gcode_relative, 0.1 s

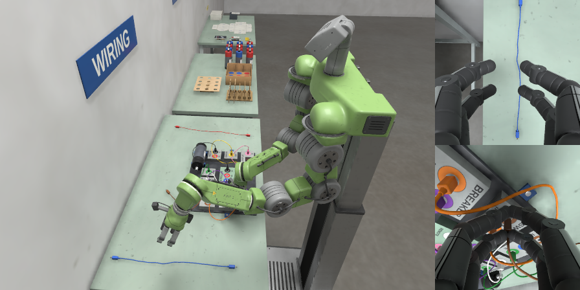R 357 -4 866, 21 -23 -95, 70 71 -2, 0, tips 18 -1 145, 18 7 146, -18 8 147, -18 -8 147. L 569 336 1042, 41 0 -91, 0 -100 0, 30, tips 18 23 147, 18 -23 147, -18 -23 147, -18 23 146. Base. Camera 335 996 1925, 7 -80 -59, -100 -8 0

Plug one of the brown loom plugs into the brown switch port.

T2 G91 G1 X0.0 Y0.0 Z0.0 A0.0 B0.0 C0.0 S29.8
